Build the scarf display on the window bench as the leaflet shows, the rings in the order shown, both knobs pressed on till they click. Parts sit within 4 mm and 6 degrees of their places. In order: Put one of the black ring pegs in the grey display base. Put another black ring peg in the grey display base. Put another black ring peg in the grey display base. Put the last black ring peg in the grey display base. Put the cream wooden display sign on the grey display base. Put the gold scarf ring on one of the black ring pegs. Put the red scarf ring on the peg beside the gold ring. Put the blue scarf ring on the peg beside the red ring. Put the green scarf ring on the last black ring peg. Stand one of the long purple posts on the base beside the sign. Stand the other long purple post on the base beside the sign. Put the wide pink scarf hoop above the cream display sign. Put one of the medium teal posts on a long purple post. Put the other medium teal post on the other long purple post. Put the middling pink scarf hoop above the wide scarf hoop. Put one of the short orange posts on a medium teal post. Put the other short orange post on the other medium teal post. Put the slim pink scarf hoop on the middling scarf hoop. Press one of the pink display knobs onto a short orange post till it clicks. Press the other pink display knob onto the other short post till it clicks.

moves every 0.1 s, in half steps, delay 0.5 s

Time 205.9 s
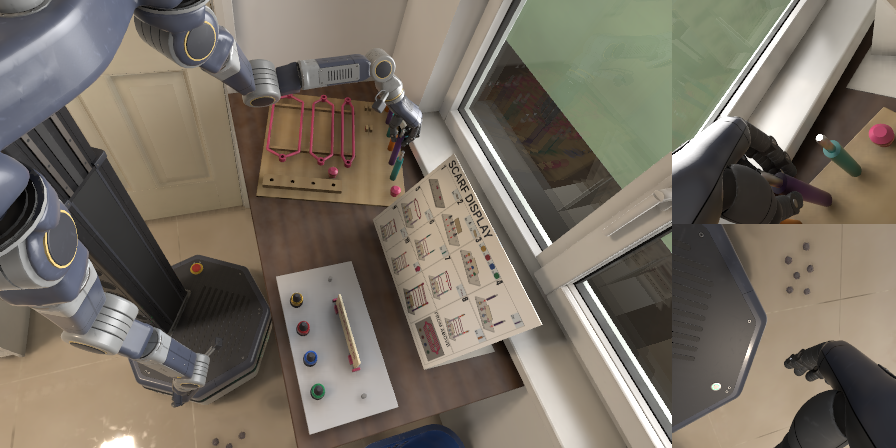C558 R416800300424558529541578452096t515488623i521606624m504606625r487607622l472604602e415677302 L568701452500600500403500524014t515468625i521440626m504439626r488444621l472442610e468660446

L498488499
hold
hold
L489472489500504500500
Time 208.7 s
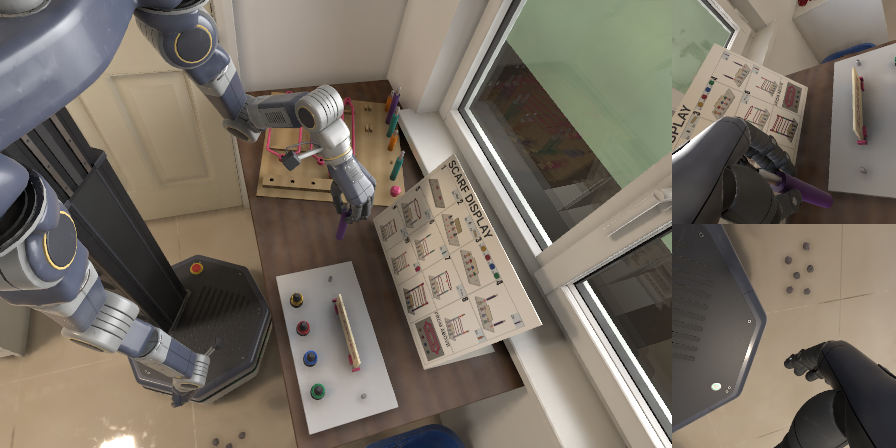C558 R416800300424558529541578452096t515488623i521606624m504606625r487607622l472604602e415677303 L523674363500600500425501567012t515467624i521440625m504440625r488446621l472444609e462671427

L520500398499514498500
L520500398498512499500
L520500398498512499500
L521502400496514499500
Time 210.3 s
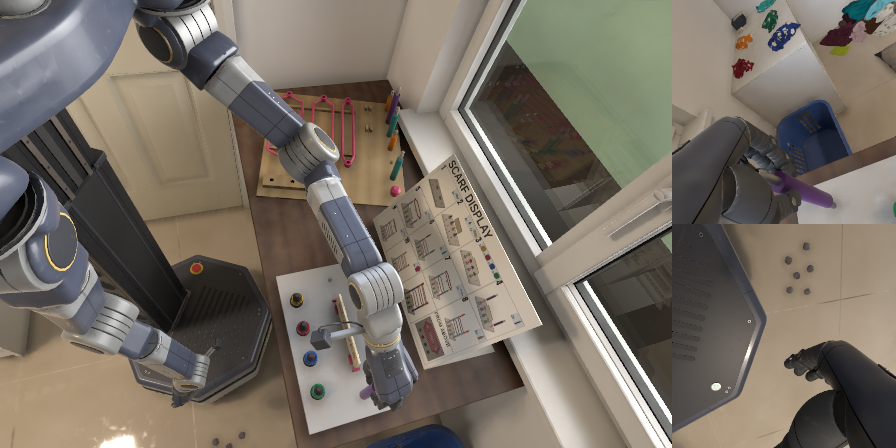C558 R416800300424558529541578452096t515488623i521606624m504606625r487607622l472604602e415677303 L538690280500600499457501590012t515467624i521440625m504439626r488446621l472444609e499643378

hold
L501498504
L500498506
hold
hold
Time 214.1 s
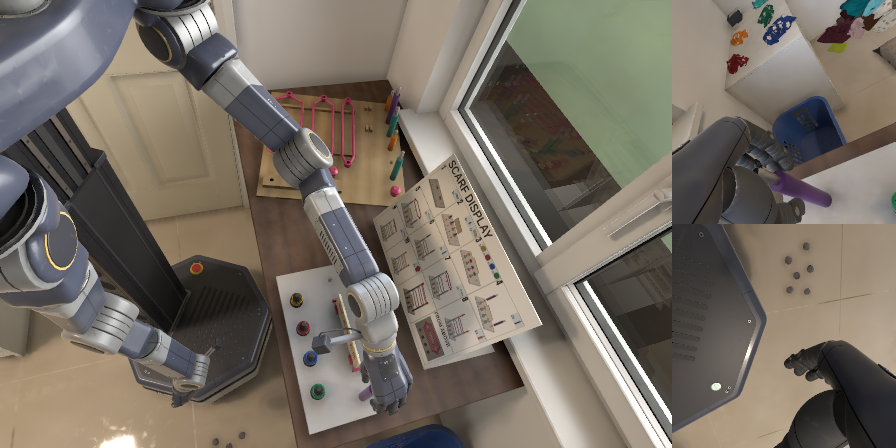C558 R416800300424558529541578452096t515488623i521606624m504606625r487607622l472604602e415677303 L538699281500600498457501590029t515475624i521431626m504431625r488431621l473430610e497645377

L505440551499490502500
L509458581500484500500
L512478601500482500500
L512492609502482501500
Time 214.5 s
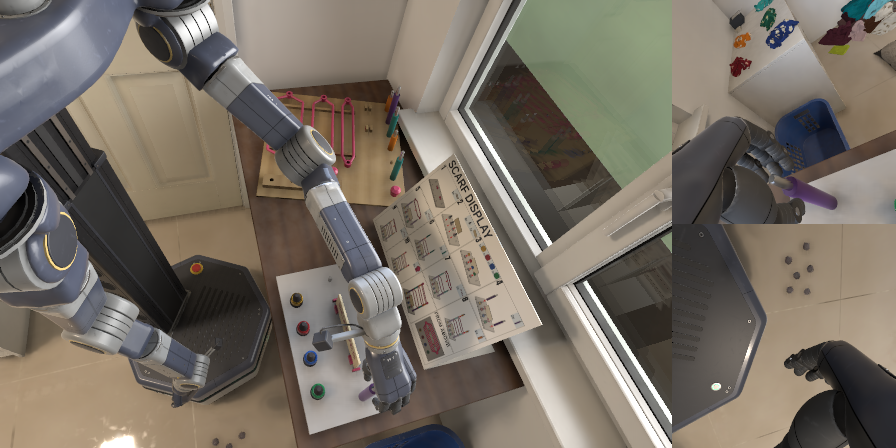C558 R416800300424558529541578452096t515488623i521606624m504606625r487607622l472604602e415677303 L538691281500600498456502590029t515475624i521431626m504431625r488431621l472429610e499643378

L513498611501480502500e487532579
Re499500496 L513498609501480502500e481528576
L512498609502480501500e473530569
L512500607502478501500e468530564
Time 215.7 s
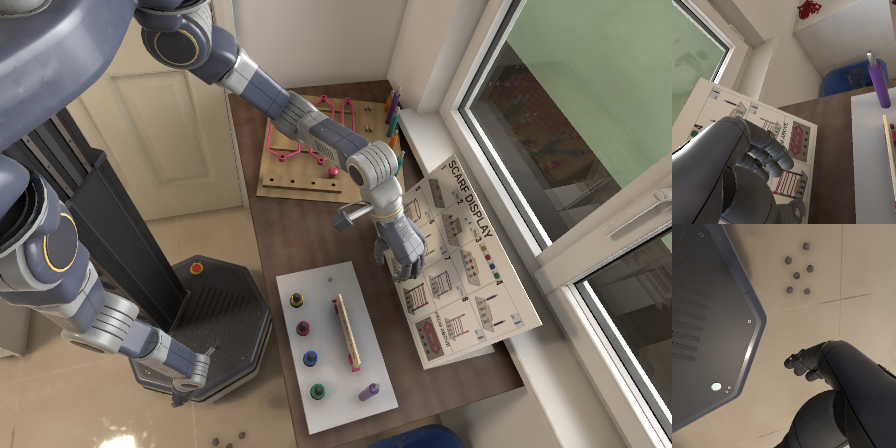C558 R416800300424558528541578452096t515488623i521606624m504606625r487607622l472604602e415677302 L547676342501600498423502564031t515476624i521430626m504430625r488430621l472428610e488659422

Re499500504 L512498607502476501500e466510524
L512498607502476501500e469506521
L515496606502476501500e474504520
L515496606502474501500e478500519
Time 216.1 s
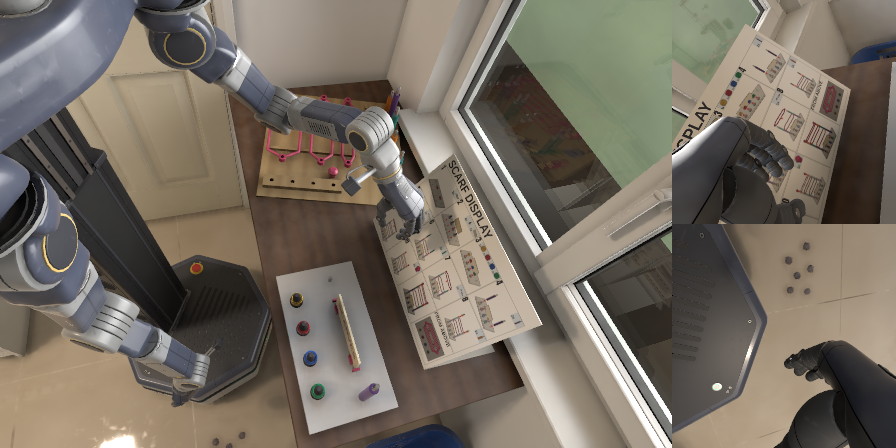C558 R416800300423558528541578452096t515488623i521606624m504606625r487607622l472604602e415677303 L550676367500600498413501549031t515476624i521430626m504430625r488430621l472428610e478663430

Re501500498 L514496608500474500500e483498518
L512498607500476500500e485498519
L512498607502476501500e490494520
L514496608502476501500e494490521
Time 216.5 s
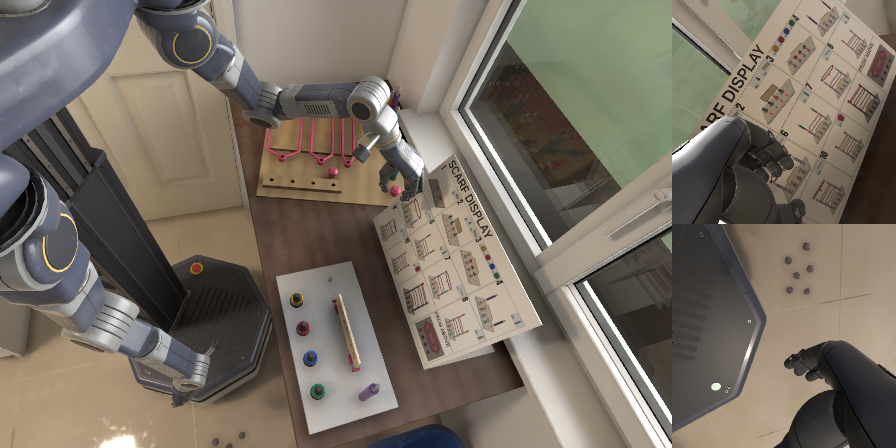C558 R416800300424558528541578452096t515488623i521606624m504606625r487607622l472604602e415677303 L553676388500600499406501534031t515476624i521430626m504430625r488430621l472428610e472665434

L513496605500476500500e496488522
L513496605500476500500e498488522
L513496605502478499500e502486523
L513496605502478499500e505482526
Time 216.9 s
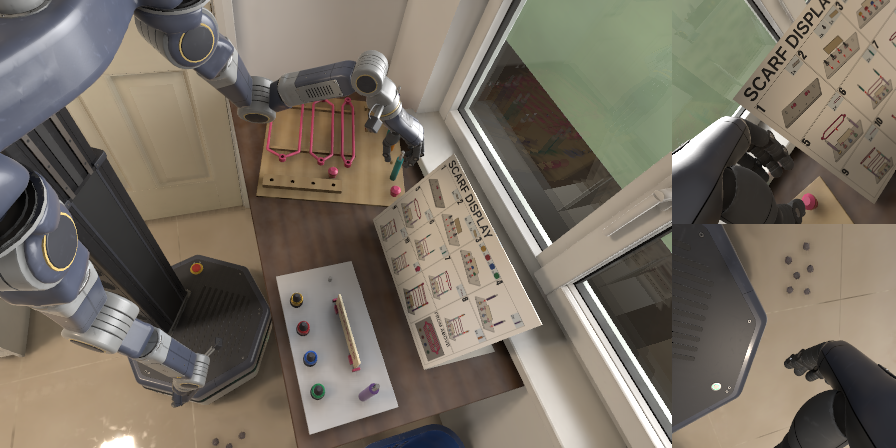C558 R416800300424558529541578452096t515488623i521606624m504606625r487607622l472604602e415677303 L556675412500600498401501515031t515476624i521430626m504430625r488430621l472428610e467665438

L512496607502478501500
L512496607502478501500
L513496605501478498500
L513496605501478498500
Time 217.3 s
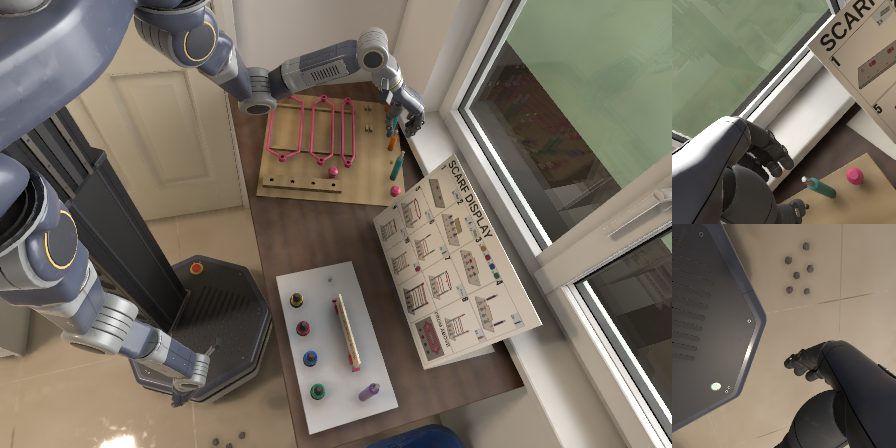C558 R416800300424558529541578452096t515488623i521606624m504606625r487607622l472604602e415677303 L560675439500600499400500494031t515476624i521430626m504430625r488430621l472428610e466662444

L513496605502480501500
L513500605502482501500e519460530
L511510603502482499500e517462528
L508526583502484499500
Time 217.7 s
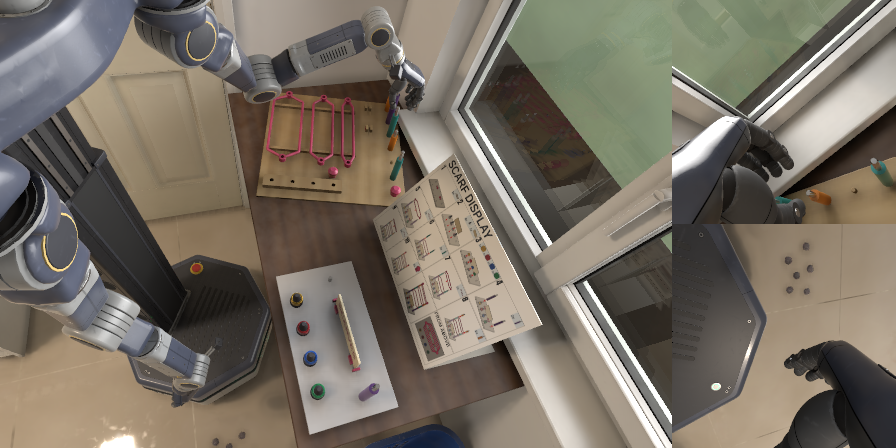C558 R416800300424558529541578452096t515488623i521606624m504606625r487607622l472604602e415677304 L563675461500600499402499480031t515476624i521430626m504430625r488430621l472428610e468658448

L506542547502488499500
L502540517
L500520500
L499504498
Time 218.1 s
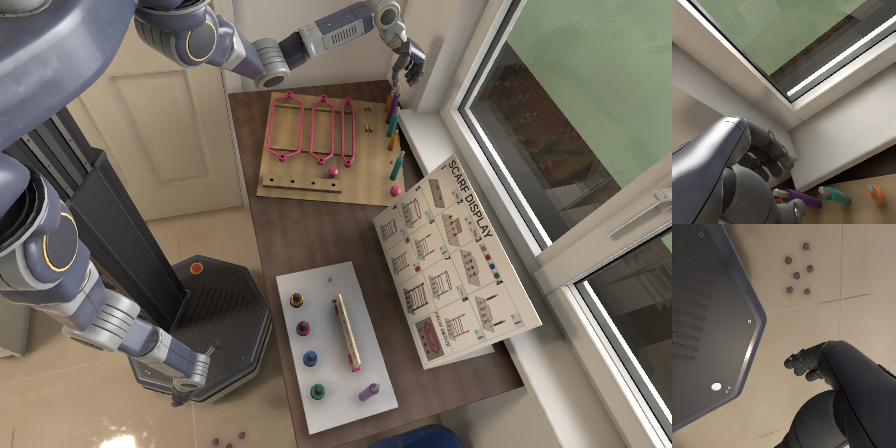C558 R416800300424558529541578452096t515488623i521606624m504606625r487607622l472604602e415677304 L566675485499600499406499465031t515476624i521430626m504430625r488430621l472428610e472650454

L497500497500500500500
hold
L499510496
L500532494
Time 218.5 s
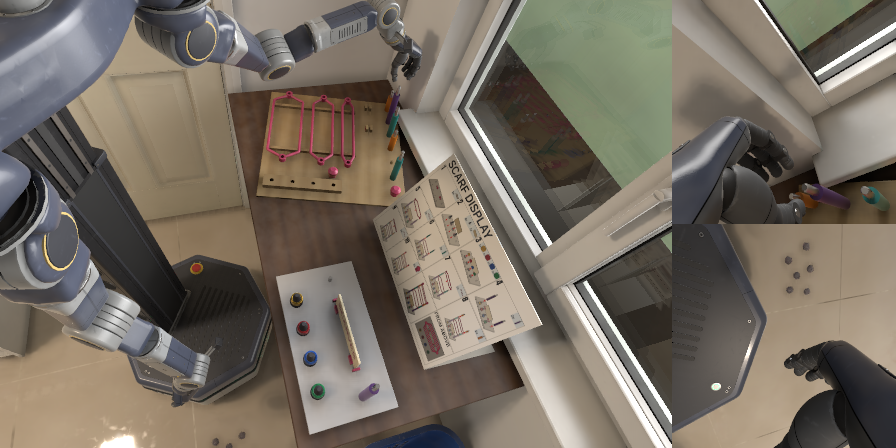C558 R416800300424558529541578452096t515488623i521606624m504606625r487607622l472604602e415677304 L568683498500600500410500457031t515476624i521430626m504430625r488430621l472428610e474647456

L500550492
L500556494
L499554496
L499546498
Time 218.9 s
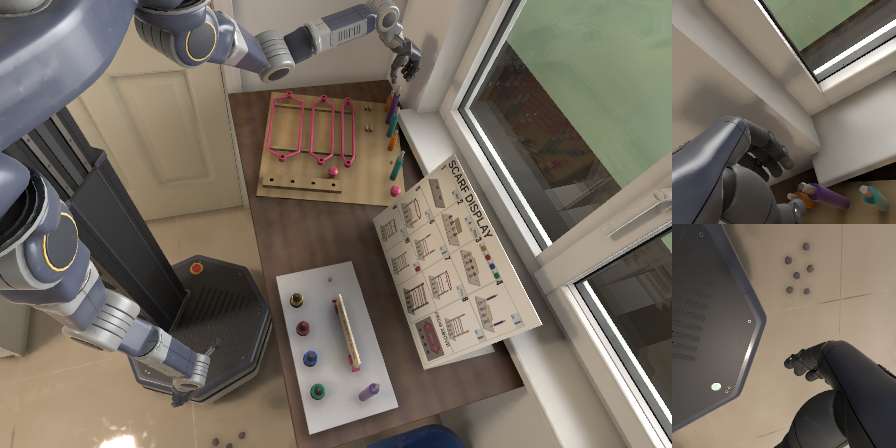C558 R416800300424558529541578452096t515488623i521606624m504606625r487607622l472604602e415677304 L568684498500600500410500457031t515476624i521430626m504430625r488430621l472428610e474648456

L497534497
hold
hold
L498496499
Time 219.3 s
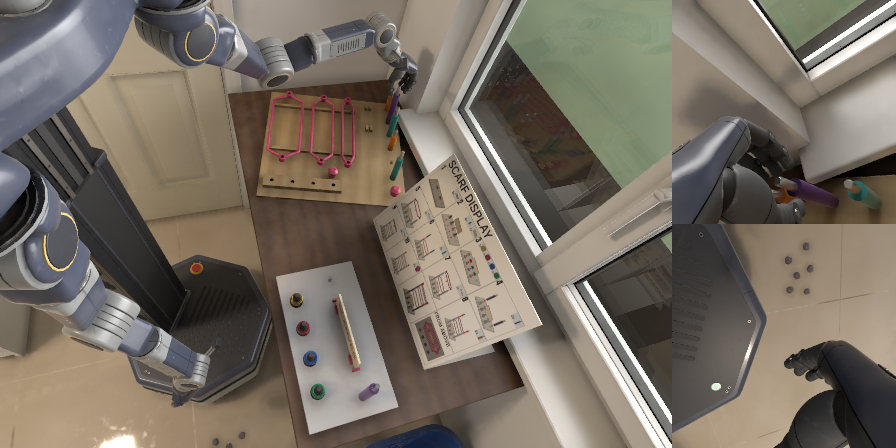C558 R416800300424558529541578452096t515488623i521606624m504606625r487607622l472604602e415677304 L568697496500600500410500457031t515476624i521430626m504430625r488430621l472428610e474651452

Lt500495500i500506500m500505500r500505500l500505500
hold
Lt500495500i500506500m500505500r500505500l500505500
Lt500496500i500506500m500505500r500505500l500506500
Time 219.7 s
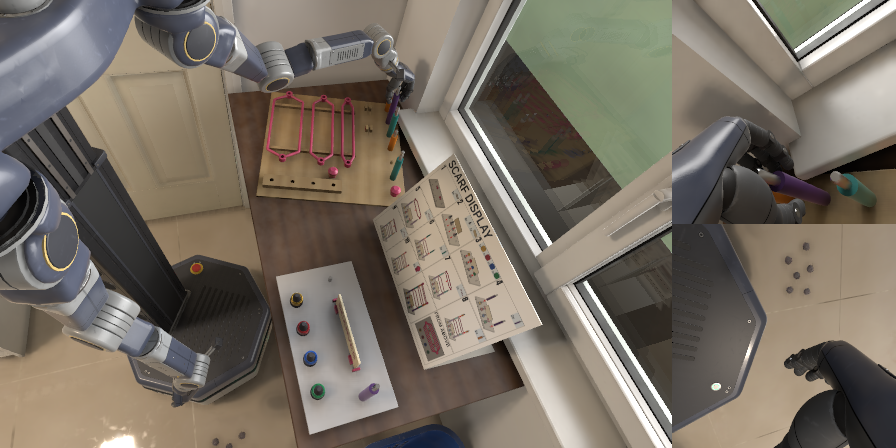C558 R416800300424558529541578452096t515488623i521606624m504606625r487607622l472604602e415677304 L568701496500600500410500457031t515476624i521430626m504430625r488430621l472428610e474652451

Lt500496500i500506500m500505500r500505500l500506500
Lt500496500i500506500m500505500r500505500l500506500
Lt500501500i500507500m500506500r500505500l500506500
Lt500496499i500503499m500501499r500507500l500506500
Lt501489497i499504498m500501499
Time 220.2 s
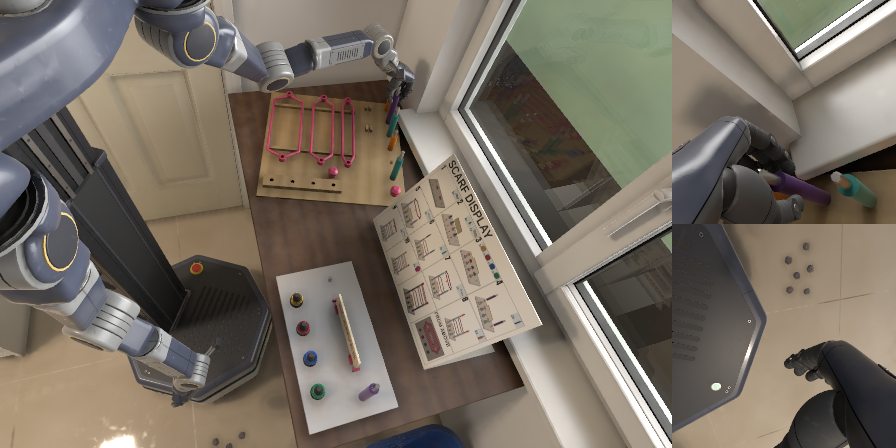C558 R416800300424558529541578452096t515488623i521606624m504606625r487607622l472604602e415677304 L568701496500600500410500457021t515471624i521436626m504435625r488435621l472433610e474652451

Lt501483495i499504497m500501498
L498494499i499507497m500503498
L499488498t501486496i499509497m500506498r500501500l500501500
L499482498t501487496
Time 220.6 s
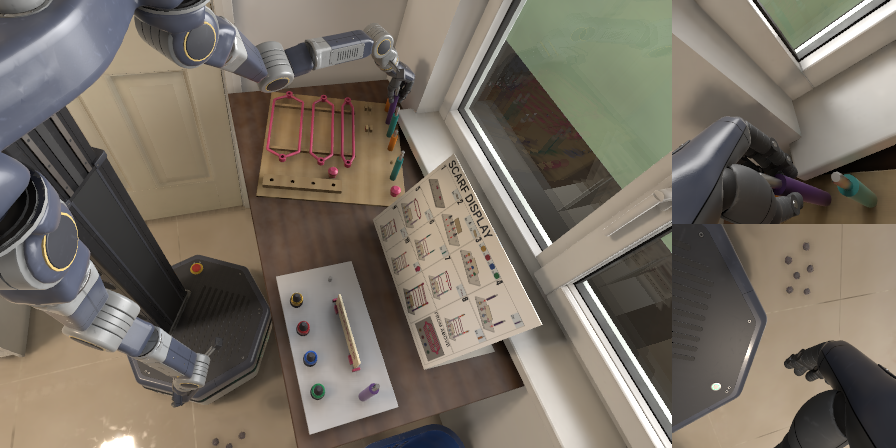C558 R416800300424558529541578452096t515488623i521606624m504606625r487607622l472604602e415677304 L568701496500600500410500457014t515471625i522443626m504441626r487442622l472441610e474652451

L496482499
L496484499
hold
hold
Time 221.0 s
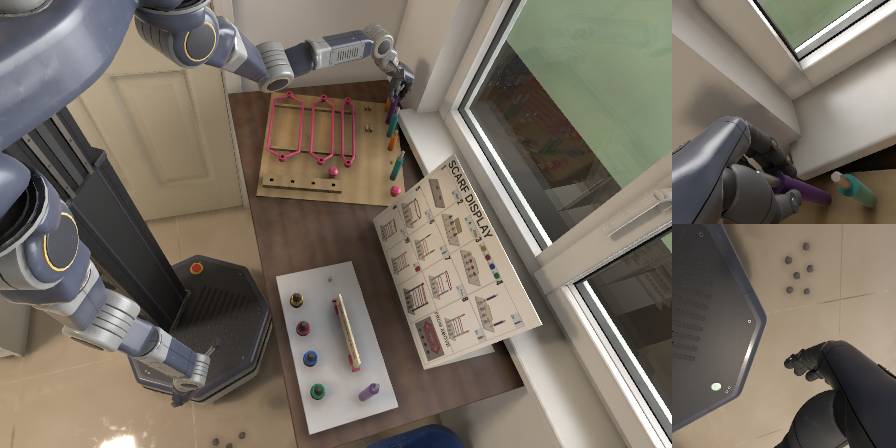C558 R416800300424558529541578452096t515488623i521606624m504606625r487607622l472604602e415677304 L568701496500600500410500457012t515467624i521441626m504439625r488446621l472444610e474652451

hold
hold
hold
L497496495
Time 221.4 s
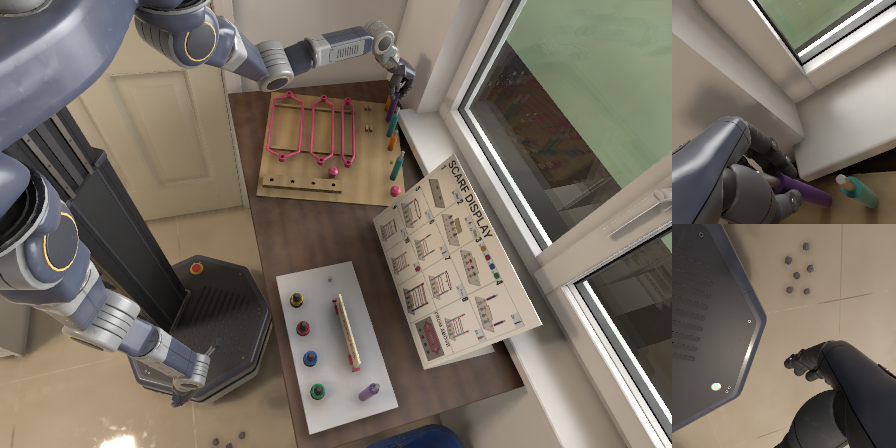C558 R416800300424558529541578452096t515488623i521606624m504606625r487607622l472604602e415677304 L568698496500600500410500457011t515467624i521442626m504439626r488447621l472445610e474651452

hold
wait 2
L487476488500502500500
L473456476500504500500e470512504
L452460458500506500500
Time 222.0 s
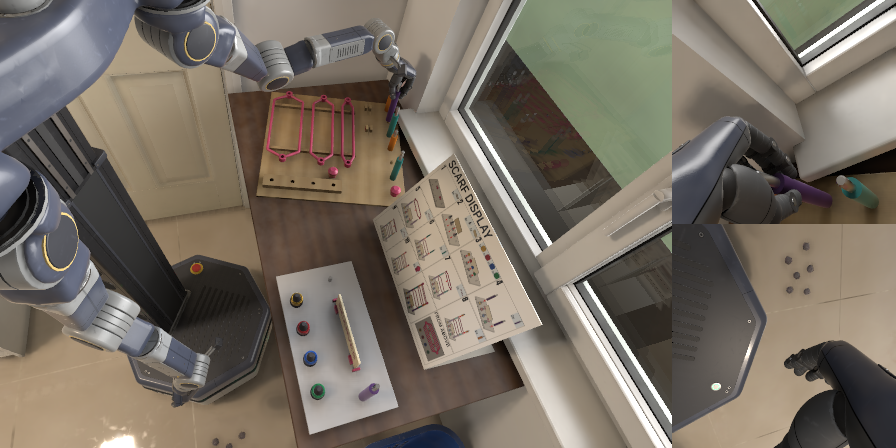C558 R416800300424558529541578452096t515488623i521606624m504606625r487607622l472604602e415677304 L568698496500600500410500457011t515467624i521442626m504439626r488447621l472445610e474652452

L430474439500510500500
L422486431500512500500
L422494431500512500500
L422498429499512502500
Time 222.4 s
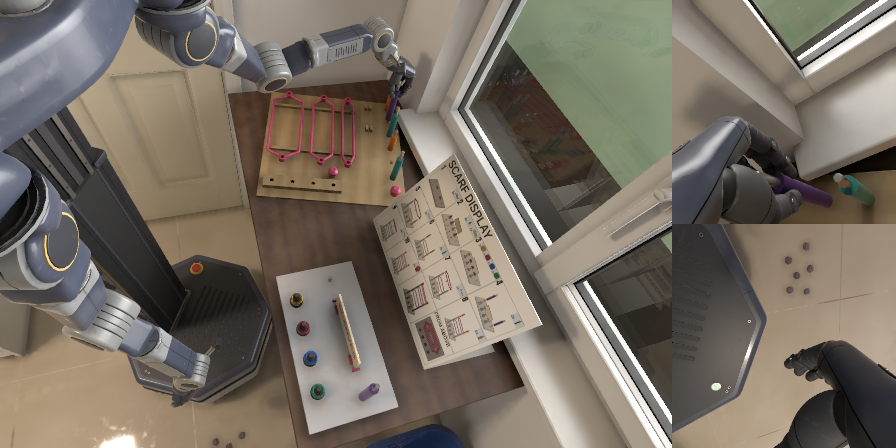C558 R416800300424558529541578452096t515488623i521606624m504606625r487607622l472604602e415677304 L567694494500600500409500458011t515467624i521442626m504439626r488447621l472445610e473652452

L423496427498512501500
L430496423498512501500
L438498417499512502500e456530434
L448498409500512500500
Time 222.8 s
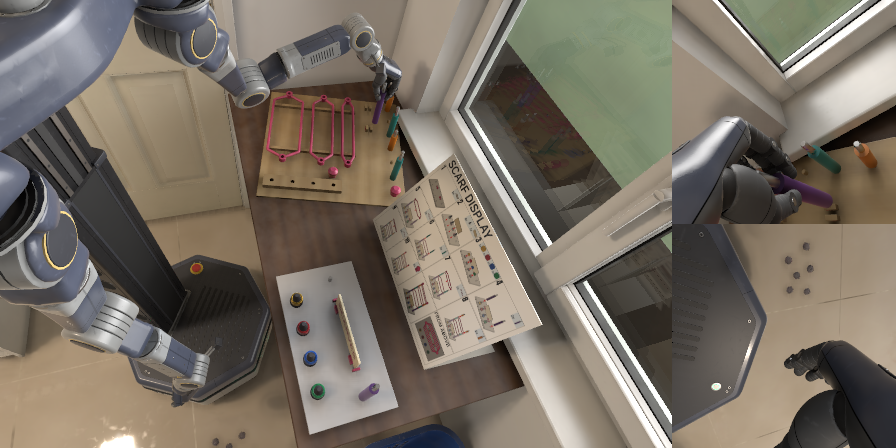C558 R416800300424558529541578452096t515488623i521606624m504606625r487607622l472604602e415677303 L552690481501600501407501464011t515467624i521442626m504439626r488447621l472445610e460662447

L460496404500514500500
L472498399499514502500
L481500397499514502500
L491500396499514502500
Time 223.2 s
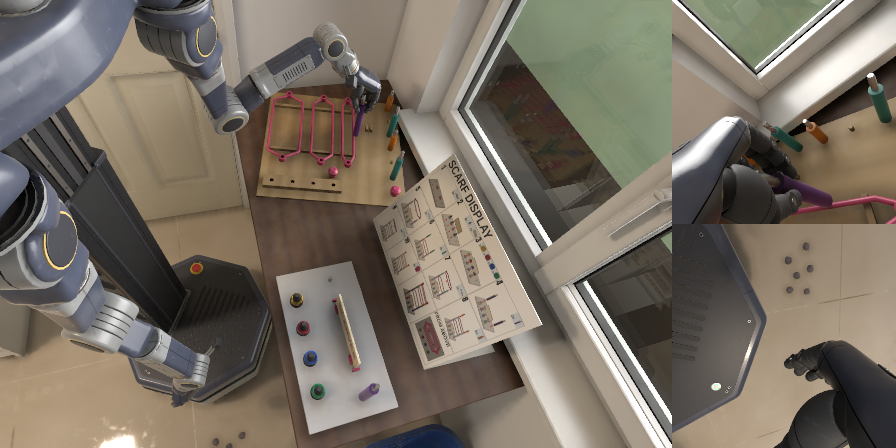C558 R416800300424558529541578452096t515488623i521606624m504606625r487607622l472604602e415677303 L535689462501600501404501474011t515467624i521442626m504439626r488447621l472445610e446673429

L499498398500514500500t500487496i500509497m501506497
L505498398500514500500
L511498399498512499500
L515498400498512499500
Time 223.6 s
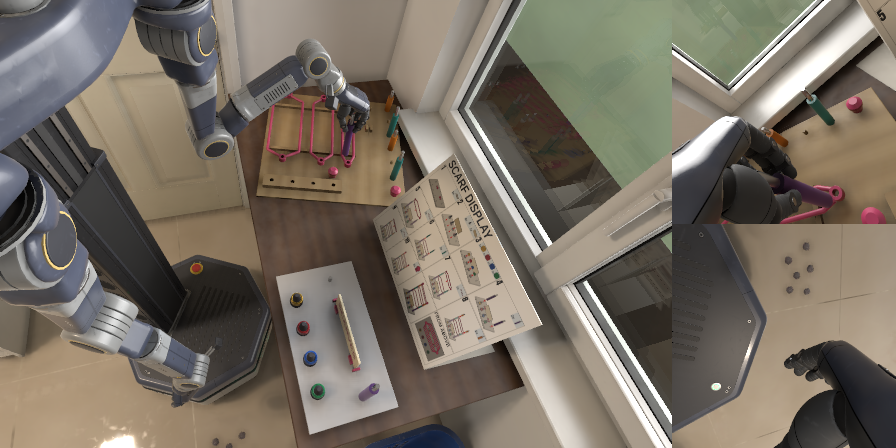C558 R416800300424558529541578452096t515488623i521606624m504606625r487607622l472604602e415677303 L528689440501600501401501484011t515467624i521442626m504439626r488447621l472445610e440677412

L519498401500514500500
L523498403500514500500e529498554
L525500401500512500500
L527500404500512500500
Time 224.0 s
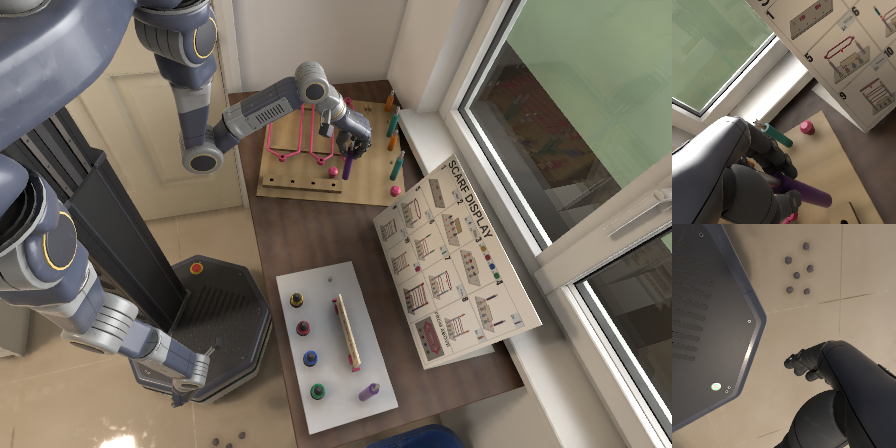C558 R416800300424558529541578452096t515488623i521606624m504606625r487607622l472604602e415677303 L529689420501600501400501493011t515467624i521442626m504439626r488447621l472445610e438677406

L527500404498512499500
L527498404498510499500
L525498401498510499500
L525498401498512499500
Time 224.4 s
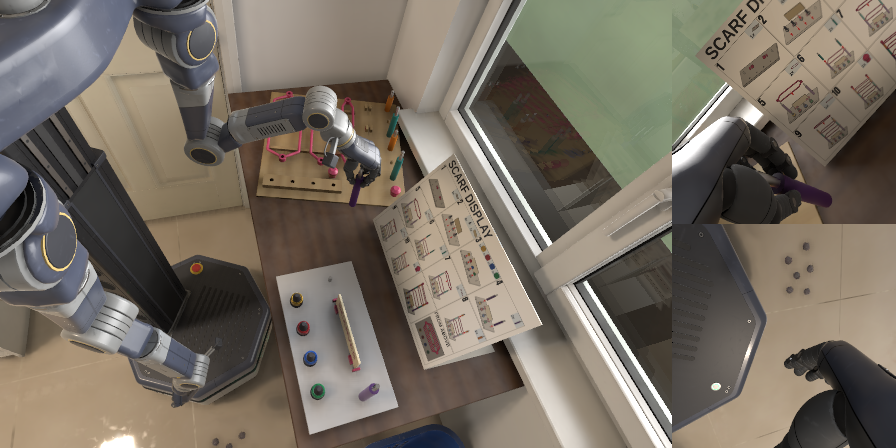C558 R416800300424558529541578452096t515488623i521606624m504606625r487607622l472604602e415677303 L535689395501600501400501504011t515467624i521442626m504439625r488447621l472445610e444676416

L526498406501510498500
L522498419501508498500e573472483
L515498438498506499500e554476484
L507498467
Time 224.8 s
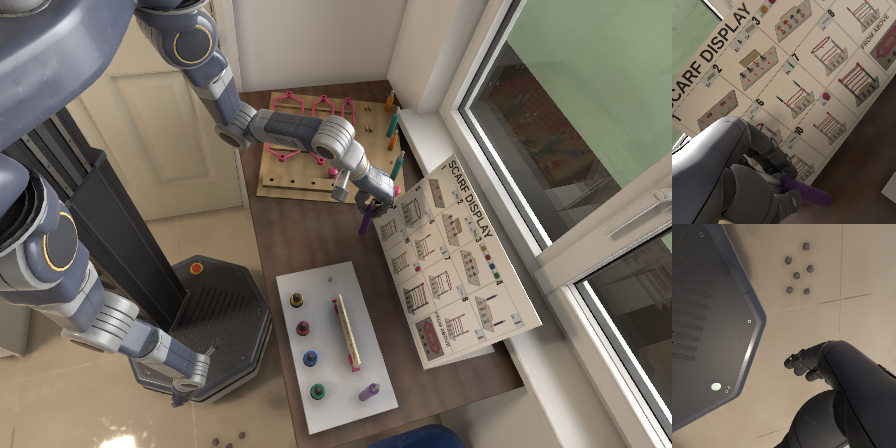C558 R416800300424558529541578452096t515488623i521606624m504606625r487607622l472604602e415677303 L541689376501600501401501511011t515467624i521442626m504439625r488447621l472445610e458673423

L503498490
hold
hold
hold
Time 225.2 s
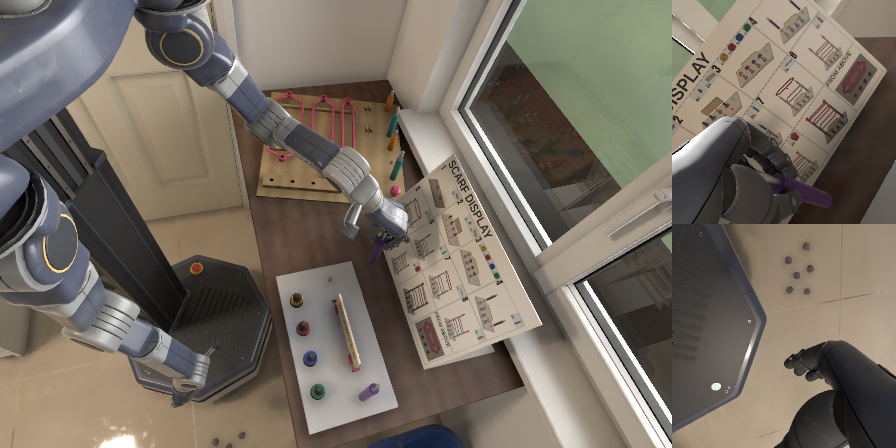C558 R416800300424558529541578452096t515488623i521606624m504606625r487607622l472604602e415677304 L547689354501600501402501519011t515467624i521442626m504439625r488447621l472445610e479666420

Lt502487496m500507497
L497500503
hold
hold
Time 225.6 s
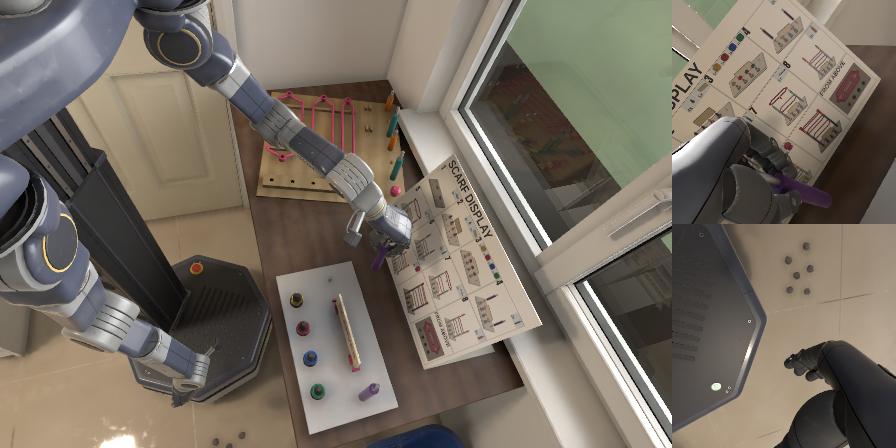C558 R416800300424558529541578452096t515488623i521606624m504606625r487607622l472604602e415677304 L547689353501600500402501519011t515467624i521442626m504439625r488447621l472445610e480665420

hold
B497499505
B487495518
B474489535
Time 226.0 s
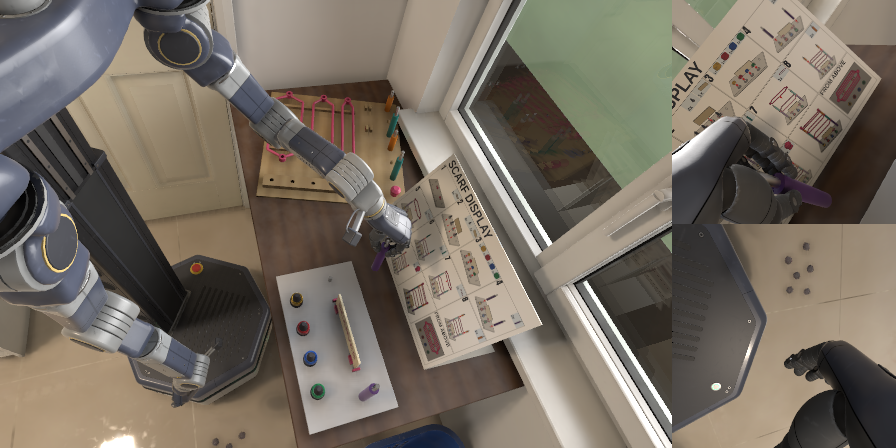C558 R416800300424558529541578452096t515488623i521606624m504606625r487607622l472604602e415677303 L547689353501600500402501519011t515467624i521442626m504439625r488447621l472445610e479665420

L489494501501500498500 B464484549
B459482557
B458482558
B462483552
B471487540
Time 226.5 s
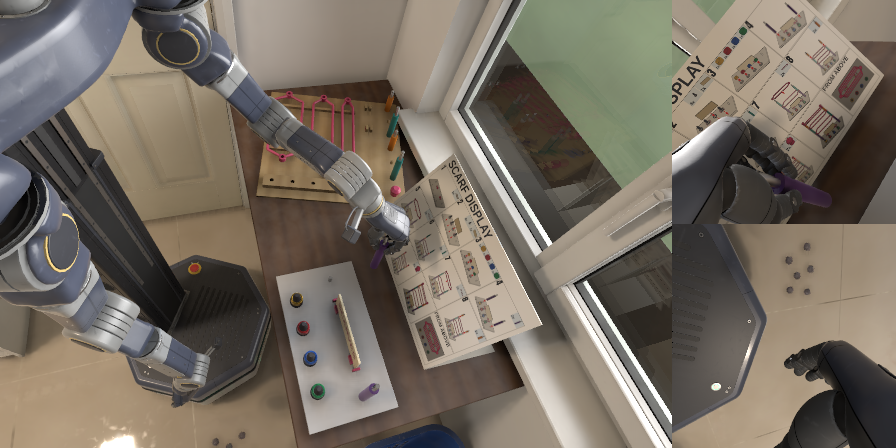C558 R415800300423557527542578453096t515488623i521606624m504606625r487607622l472604602e414677303 L546689356501600501401501517011t515467624i521442626m504439625r488447621l472445610e475666421

B484493523
hold
hold
hold
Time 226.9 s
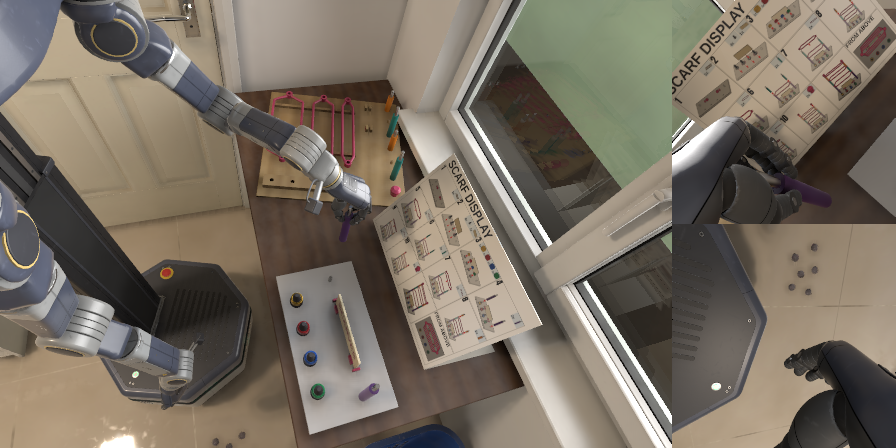C558 R405800297420558514549577461096t515488623i521606624m504606625r487607622l472604602e404677300 L524688374502600501400502500011t515467624i521442626m504439625r488447621l472445610e445666427

hold
hold
hold
hold
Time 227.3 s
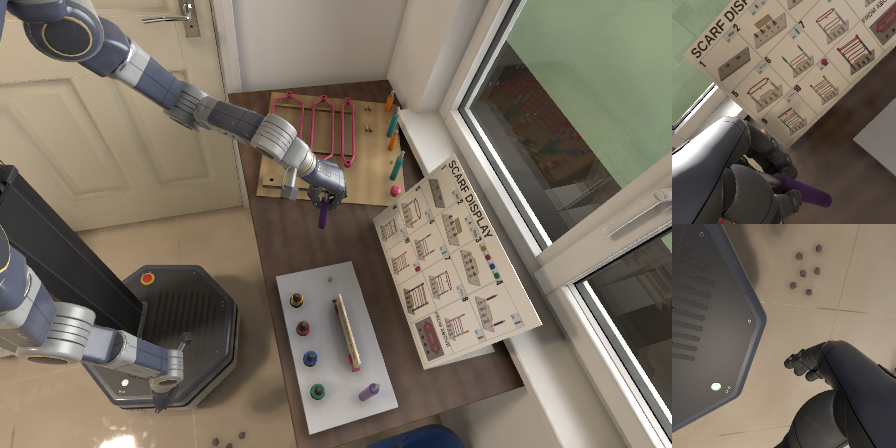C558 R401800294419558507553578465096t515488623i521606624m504606625r487607622l472604602e400677298 L513688381502600501400502492011t515467624i521442626m504439625r488447621l472445610e431666427

hold
hold
hold
L500494477500502500500
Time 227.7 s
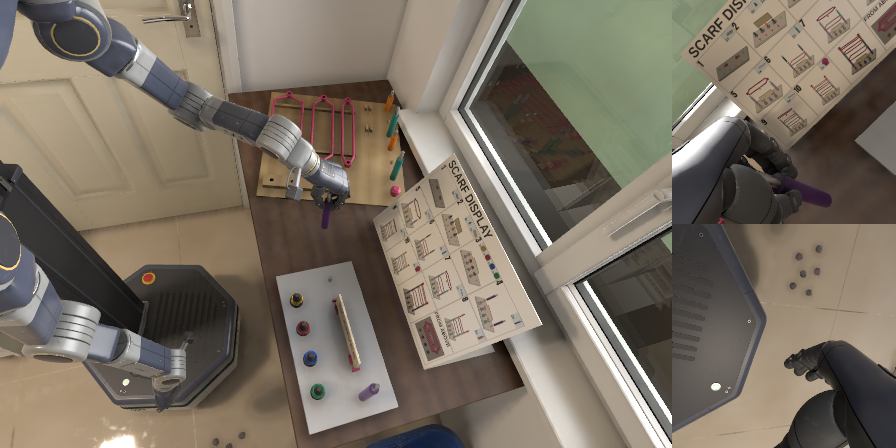C558 R402800295419558507552578465096t515488623i521606624m504606625r487607622l472604602e400677298 L514689381501600501400501492011t515467624i521442626m504439625r488447621l472445610e431666427

L504490454500506500500
L509486433500508500500
L510484420500510500500
L510484413501510498500
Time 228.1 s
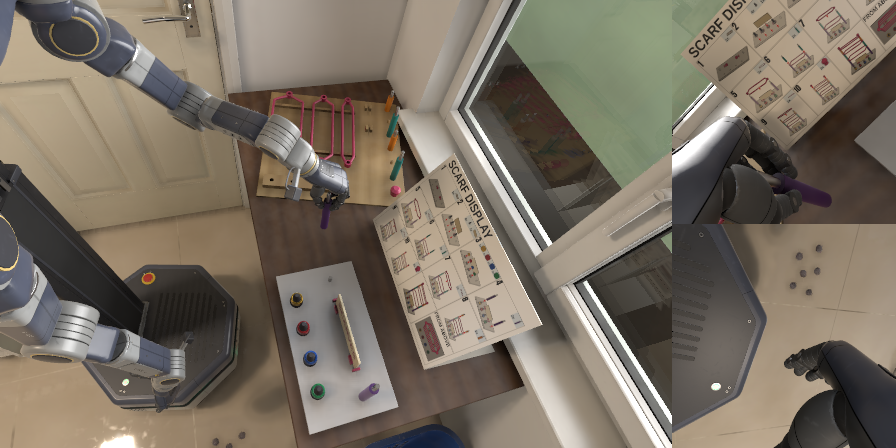C558 R402800295419558507552578465096t515488623i521606624m504606625r487607622l472604602e400677298 L514689381501600501400501492011t515467624i521442626m504439625r488447621l472445610e431666427

L512488414501510498500e552470464
L510502420500512500500e542474465
L509516431500510500500e528484465
L504530458498506499500e509498477
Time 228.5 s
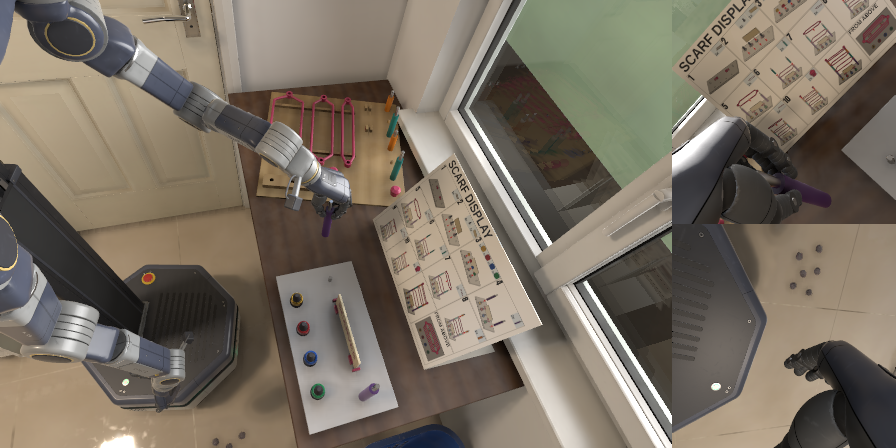C558 R402800295419558507552578465096t515488623i521606624m504606625r487607622l472604602e400677298 L516687370501600501400501497011t515467624i521442626m504439625r488447621l472445610e441662422

L499536486
L497524501t500487496
hold
hold
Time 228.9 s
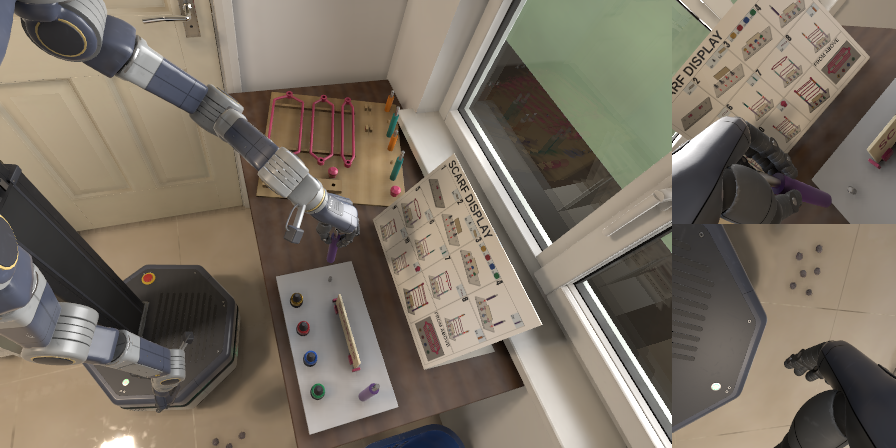C558 R402800295419558507552578465096t515488623i521606624m504606625r487607622l472604602e401677297 L519686353501600502400501505011t515467624i521442626m504439625r488447621l472445610e449657416

hold
L498500499
L500502500
L500504500499500502500
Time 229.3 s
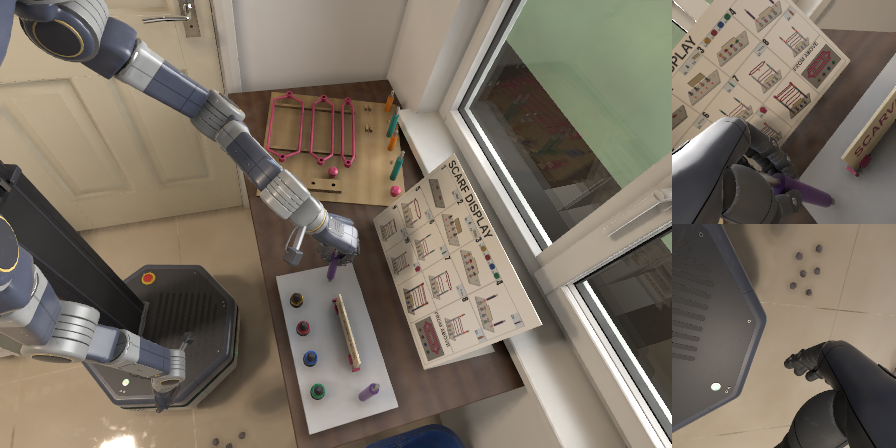C558 R402800294419558507552578465096t515488623i521606624m504606625r487607622l472604602e400677298 L520692347501600501400501507011t515467624i521442626m504439625r488447621l472445610e449658413

L500506500
L500508500
L497508501
L497508501
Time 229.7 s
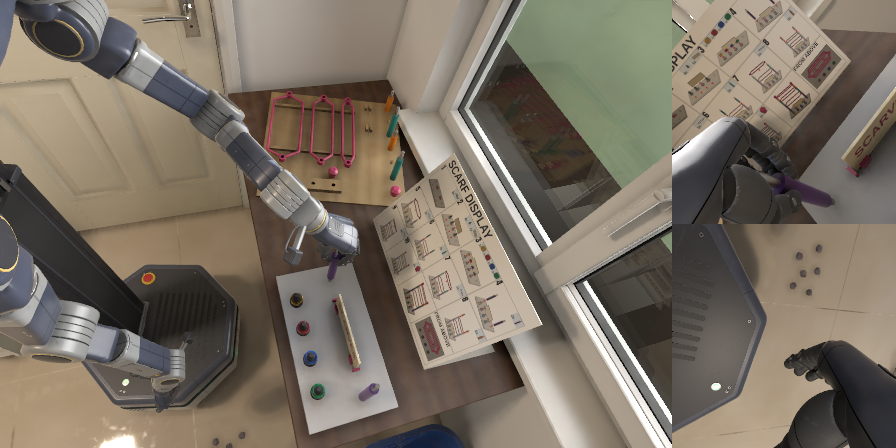C558 R402800295419558507552578465096t515488623i521606624m504606625r487607622l472604602e400677298 L520693347501600501400501507011t515467624i521442626m504439625r488447621l472445610e449658413

L497510501
L497510501
L499510502
L499510502
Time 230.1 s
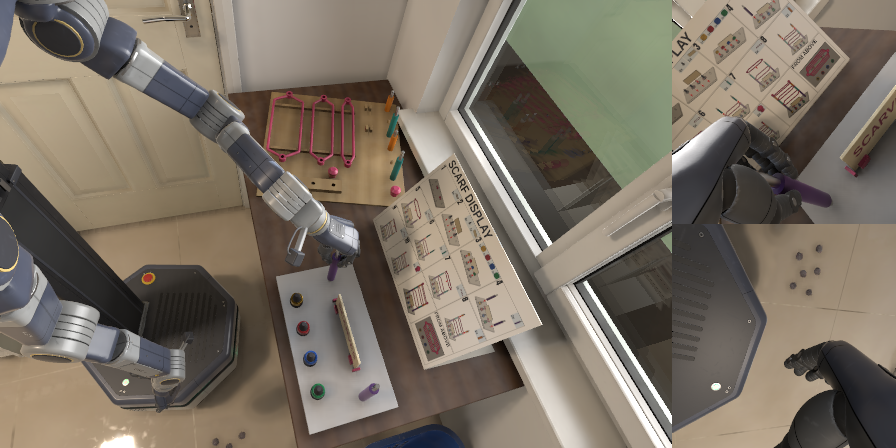C558 R402800295419558507552578465096t515488623i521606624m504606625r487607622l472604602e400677298 L520694347500600501400500507011t515467624i521442626m504439625r488447621l472445610e449658413

L498508499
L498508499
hold
hold
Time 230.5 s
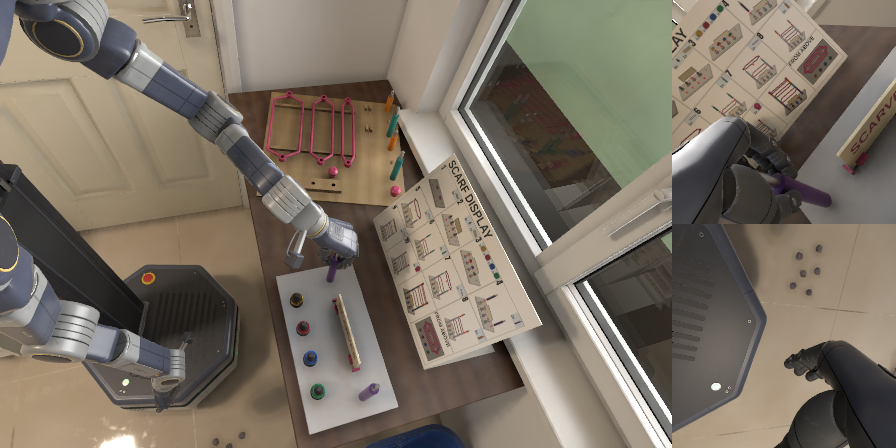C558 R402800295419558507552578465096t515488623i521606624m504606625r487607622l472604602e400677298 L520697347500600501400500507011t515467624i521442626m504439625r488447621l472445610e448659413

Lt501491497i499506498m500505498
Lt500497499i500502499m500502499
Lt500501500i500499500m500499500r500499500l500499500
Lt500502500i500498500m500497500r500497500l500497500
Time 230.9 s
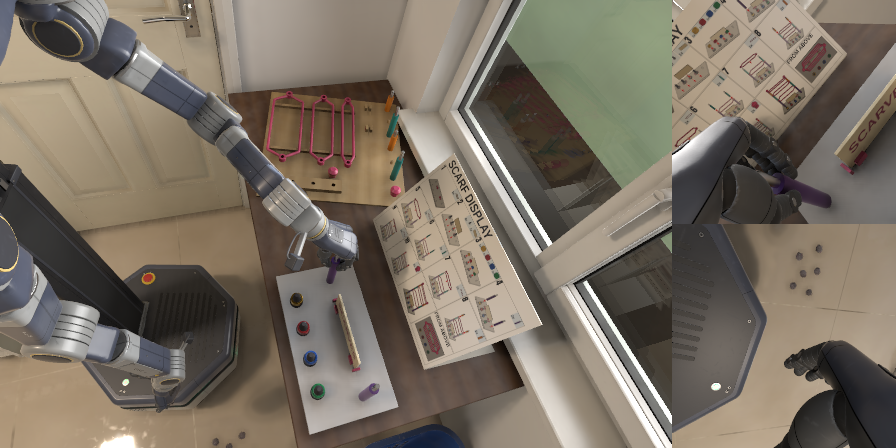C558 R402800295419558507552578465096t515488623i521606624m504606625r487607622l472604602e400677298 L520698347501600501400501507011t515467624i521442626m504439625r488447621l472445610e447659412

Lt500503500i500497500m500496500r500496500l500496500
Lt500504500i500496500m500496500r500495500l500495500
Lt500506500i500490500m500494500r500486500l501490500
Lt500504500i500492500m500496500r500488500
Ll500492500
Lr500497500l499494500
L499494502
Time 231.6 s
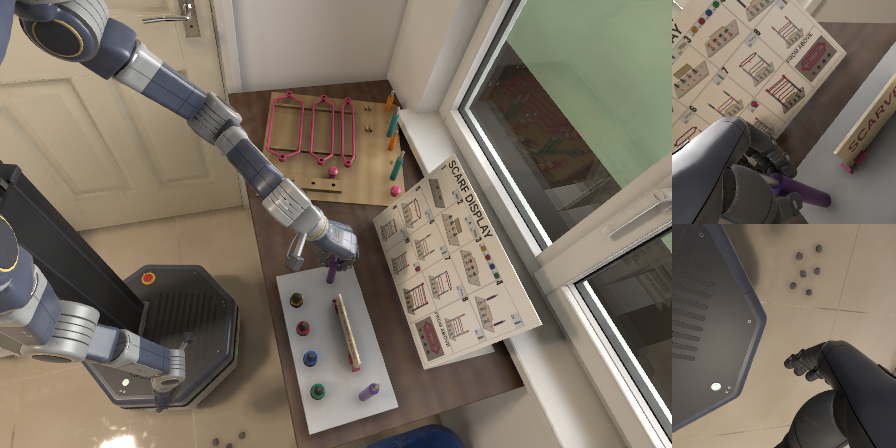C558 R402800295419558507552578465096t515488623i521606624m504606625r487607622l472604602e400677298 L520699347501600501400500507016t515470624i521440626m504437625r488445621l472442610e447659412

L499472502
L499446502
L497432501
L495430504t500504500i500496500m500496500r500496500l500496500e522478506
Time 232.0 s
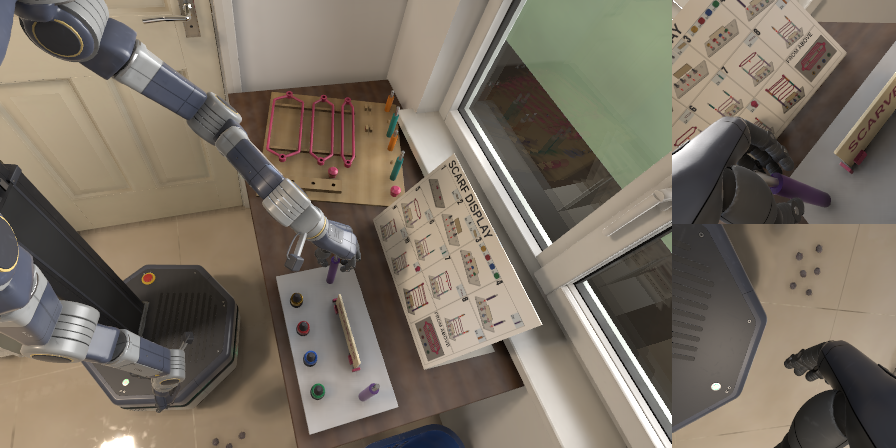C558 R402800295419558507552578465096t515488623i521606624m504606625r487607622l472604602e400677298 L520699347501600501400500507029t515475624i521431626m504431625r487431621l473431610e447659412

L489442533t500512500i500488500m500487500r500488500l500488500e505490526
L481462568t500520500i500480500m500480500r500482500l500482499e478510545
L473488589498500499500t500525500i500476500m500477500r500478500l500479496e454526554
L469510598498498499500t501523499i500478499m500476500r500474500l500480493
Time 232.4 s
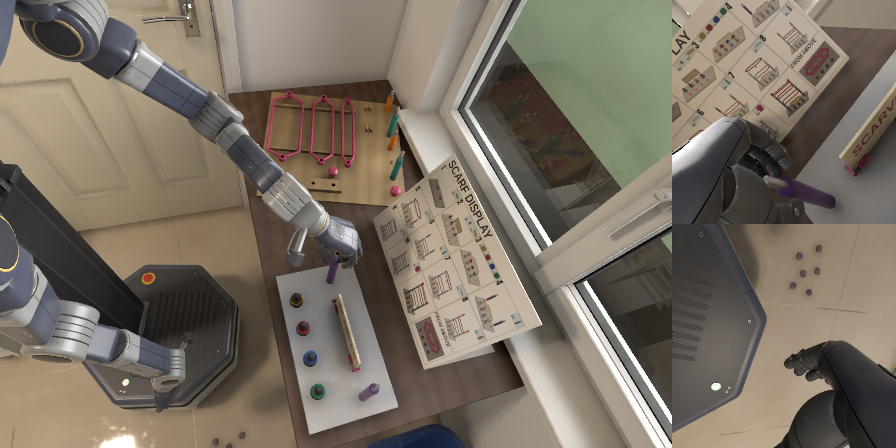C558 R402800295419558507552578465096t515488623i521606624m504606625r487607622l472604602e400677298 L520693347501600501400501507029t515475624i521431626m504431625r487431621l472428610e449658413

L470520601t501522496i500479495m500478497r500477497l501487494
L470520601i500487496
L469520598501500498500l500496498e415530529
L469522598501498498500l499496498
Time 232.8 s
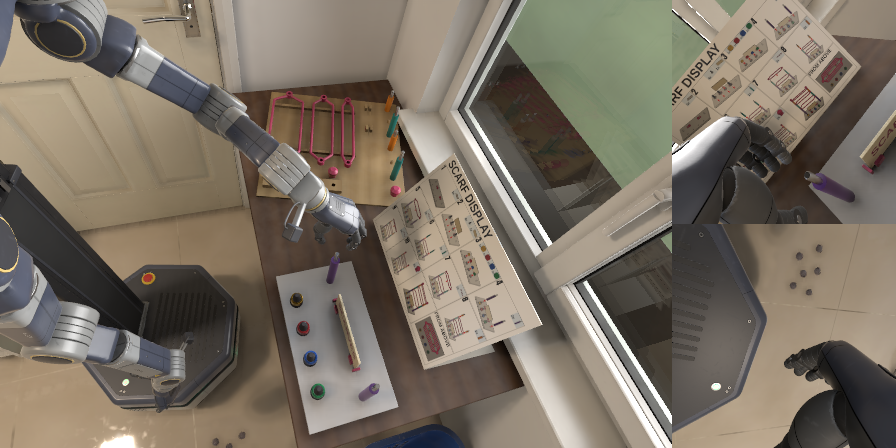C558 R402800294419558507552578465096t515488623i521606624m504606625r487607622l472604602e400677298 L517680357501600500400501507061t514490624i521415626m504415626r487415622l472412609e445659421

L471522599l499496498
L471520599500498500500l499496497
L471520599501498498500e428518485
L471522599501498498500l499497498e437514481
